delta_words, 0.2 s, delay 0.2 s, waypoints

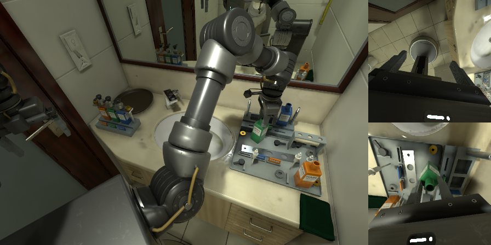R 293 560 538, 0 100 0, 7 0 100, 38. L -425 347 305, 0 100 0, 84 0 55, 110. Base. Camera 690, -6 71 70, 100 9 0

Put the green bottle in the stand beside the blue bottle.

R right 1 near 1 close 22 L right 0 B500500500
